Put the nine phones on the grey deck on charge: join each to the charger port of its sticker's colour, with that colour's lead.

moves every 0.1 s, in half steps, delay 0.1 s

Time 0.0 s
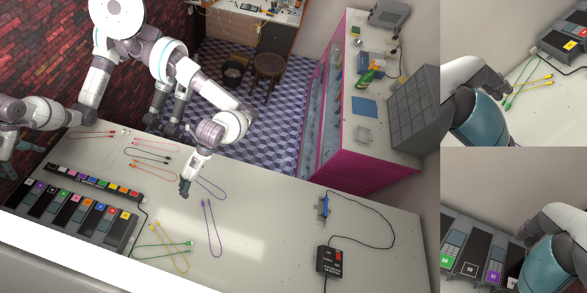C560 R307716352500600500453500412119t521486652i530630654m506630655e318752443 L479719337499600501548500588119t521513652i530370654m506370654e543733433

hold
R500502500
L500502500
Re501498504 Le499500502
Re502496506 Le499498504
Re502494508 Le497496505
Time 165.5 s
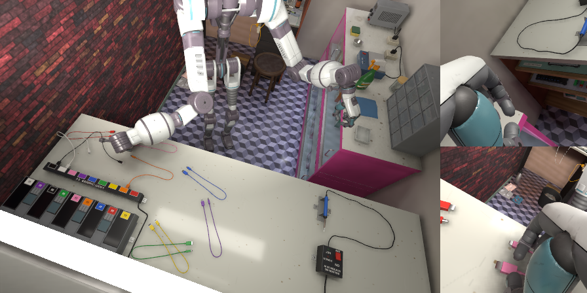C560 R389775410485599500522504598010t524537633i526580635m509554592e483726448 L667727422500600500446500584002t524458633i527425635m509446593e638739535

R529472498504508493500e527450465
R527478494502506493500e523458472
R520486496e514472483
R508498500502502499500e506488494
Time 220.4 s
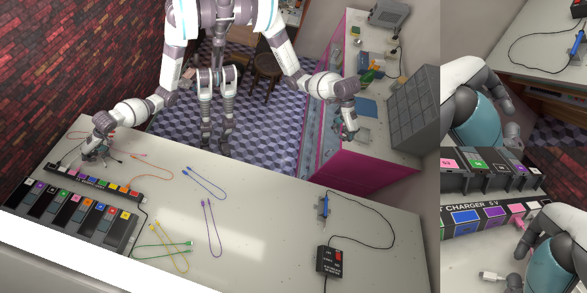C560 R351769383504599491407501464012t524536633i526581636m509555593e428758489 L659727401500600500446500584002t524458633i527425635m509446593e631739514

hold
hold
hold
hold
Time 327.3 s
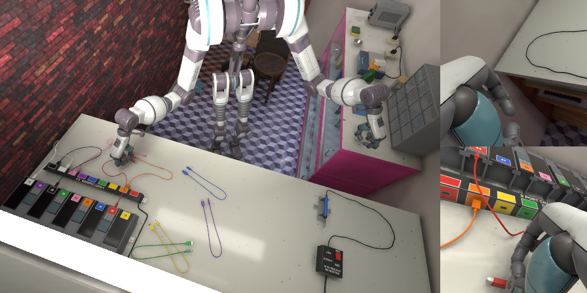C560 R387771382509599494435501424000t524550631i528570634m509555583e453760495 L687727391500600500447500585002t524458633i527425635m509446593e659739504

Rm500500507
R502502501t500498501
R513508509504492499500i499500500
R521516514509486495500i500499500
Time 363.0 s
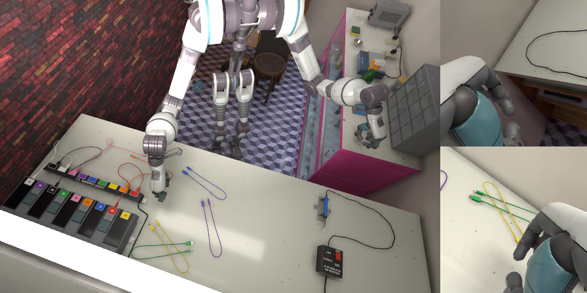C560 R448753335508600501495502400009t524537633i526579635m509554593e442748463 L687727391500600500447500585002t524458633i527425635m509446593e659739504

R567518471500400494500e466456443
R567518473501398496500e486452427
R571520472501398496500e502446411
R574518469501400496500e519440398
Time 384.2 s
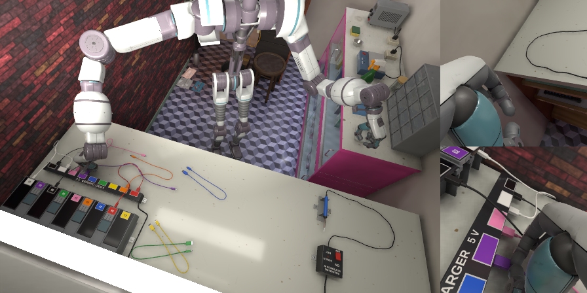C560 R340774370497599491409501541000t524549633i528564636m509554587e376656459 L687727391500600500447500585002t524458633i527425635m509446593e659739504

R497500484m500500496
R497500484m500500496
Rm500501497
hold
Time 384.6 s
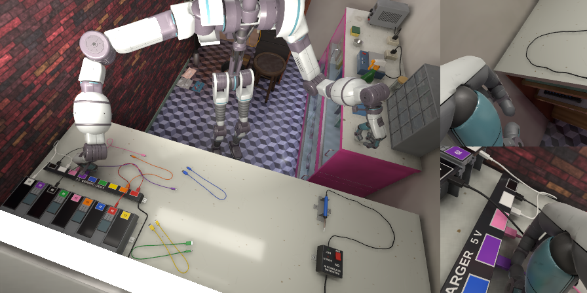C560 R340774369496599490409501541000t524549633i528564636m509553581e376656458 L687727392500600500447500585002t524458633i527425635m509446593e659739504

Rm500502498
hold
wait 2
R500500485
hold
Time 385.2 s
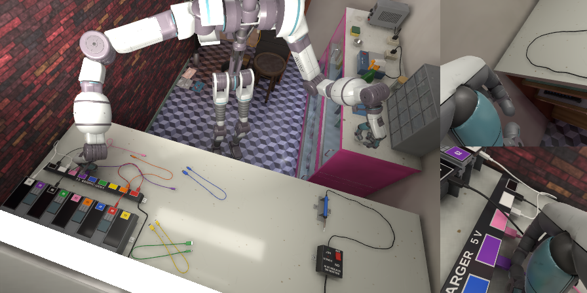C560 R340774369496599490409501541000t524549633i528564636m509556578e376656458 L687727392500600500447500585002t524458633i527425635m509446593e659739504

hold
hold
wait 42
R500502494
R502500501i503486491
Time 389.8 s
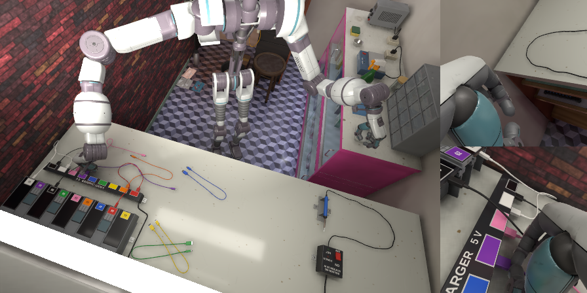C560 R340774369496599490409501541000t525549633i528564636m509556578e376656458 L687727392500600500447500585002t524458633i527425635m509446593e659739504

R502500501t501508495i502493494m500499503
Rt500498498i500504498m500499507
Rt499491500i498512500m500498510
R501500498t500489501i498513501m500499510
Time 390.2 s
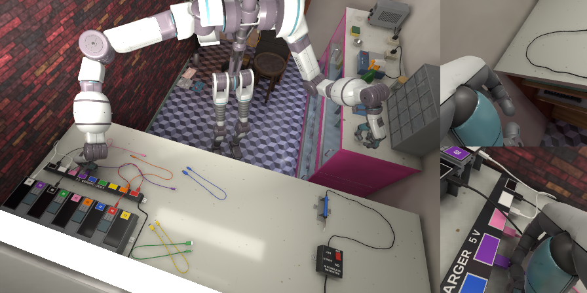C560 R340774369497599490409501541000t525548632i528567634m509554584e376656459 L687727391500600500447500585002t524458633i527425635m509446593e659739505

Ri498510501m499500507
Rt500497500i499504500m499501504
Ri500500499
R500496500i500499500
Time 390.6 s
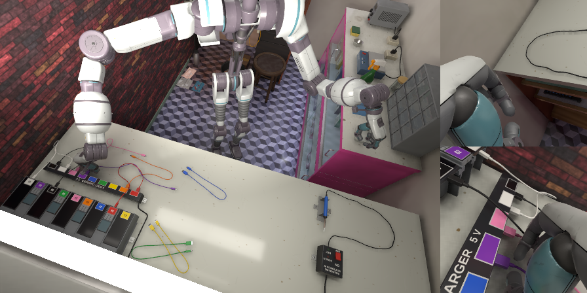C560 R340774369497599491409501541008t524538633i526579635m508554592e376656459 L687727391500600500447500585002t524458633i527425635m509446593e659739505

R501478502
R501456502
R501434504
R501420504
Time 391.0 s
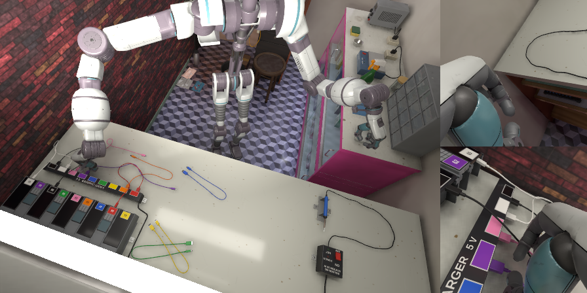C560 R340768370497599491409501541007t524539633i526578636m508554593e375654462 L687727391500600500447500585002t524458633i527425635m509446593e659739504

R501420502
R500432500
R499450498
R499464498
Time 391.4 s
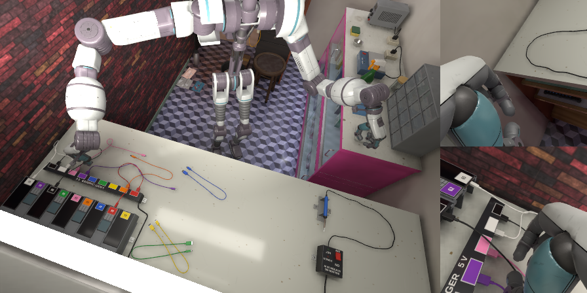C560 R340752370496599490409501541007t524539633i526578636m508554593e372650469 L687727391500600500447500585002t524458633i527425635m509446593e659739505

R501482498
hold
hold
B501499500
B508495500
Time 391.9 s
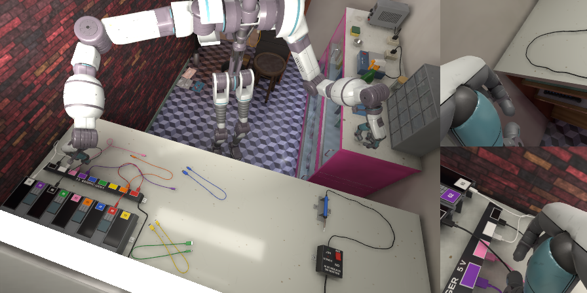C560 R341748370497599491409501541007t524539633i526578636m508554593e371649471 L687727391500600500447500585002t524458633i527425635m509446593e659739505

B521488500
R498504494 B534480499
B541476499
B539477500
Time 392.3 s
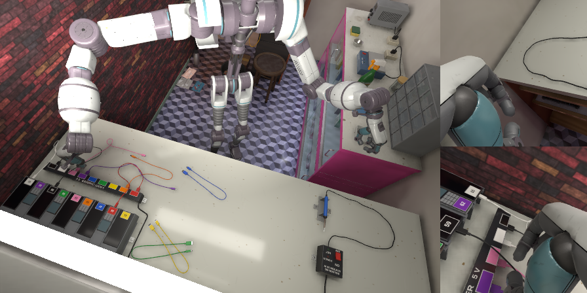C560 R337747360496599490409501541007t524539633i526578636m508554593e368649462 L683727381500600499447501585002t524458633i527425635m509446593e656739496

B528483500
B513492500
hold
hold
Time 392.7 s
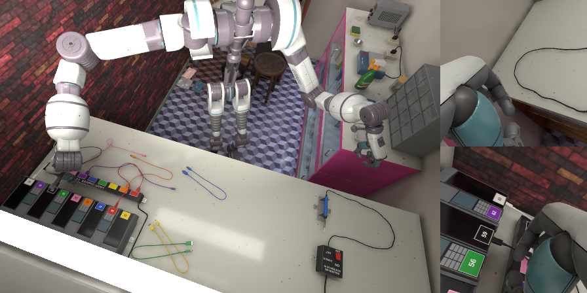C560 R332750346497600491409501541007t524539633i526578636m508554593e363649448 L678727367501600501447499585002t524458633i527425635m509446593e652739481

hold
hold
hold
hold
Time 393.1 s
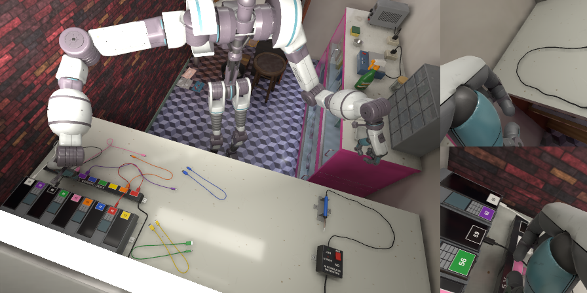C560 R333748349497599490409501541007t524539633i526578636m508554593e364649449 L679727369500600500447500585002t524458633i527425635m509446593e652739483

hold
hold
hold
R522502497500496500500t500501500i500499500
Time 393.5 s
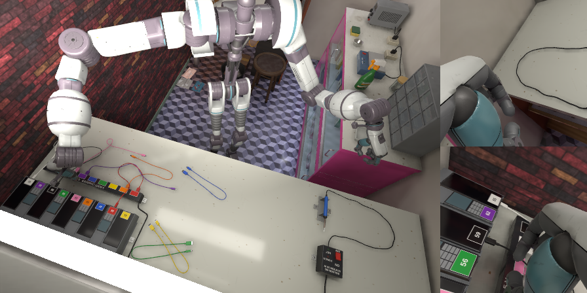C560 R333748349497599490409501541007t524539633i526578636m508554593e364649449 L679727369500600500447500585002t524458633i527425635m509446593e652739482

R549504496500488500500i500498499
R581502498500478500500i500499500
R605498501500468500500
R621498500500454500500
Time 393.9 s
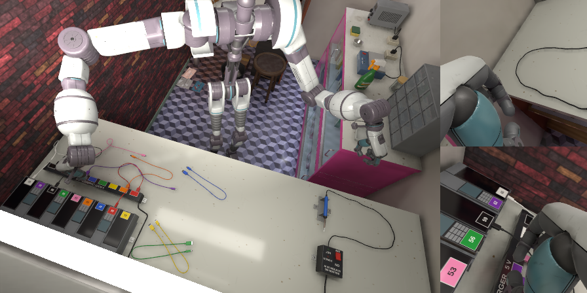C560 R346749348497599490405501530006t524539633i526577635m508554593e363649451 L679727369500600500447500585002t524458633i527425635m509446593e652739482

R629500498500444500500
R633502497501436498500
R633504497501432498500
R633504497499428498500
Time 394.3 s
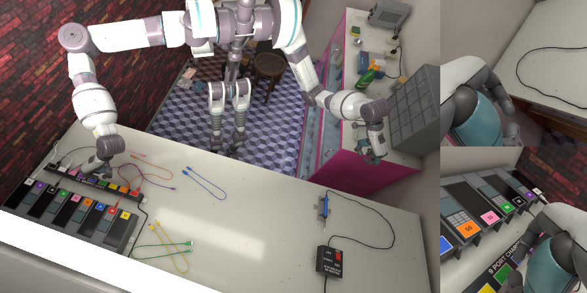C560 R374748348501600490401500488006t524539633i526577636m508554593e362647455 L679727369500600500447500585002t524458633i527425635m509446593e652739482

R633504497499426498500
R633506497499424498500
R633510497499426496500
R631518498501430496500
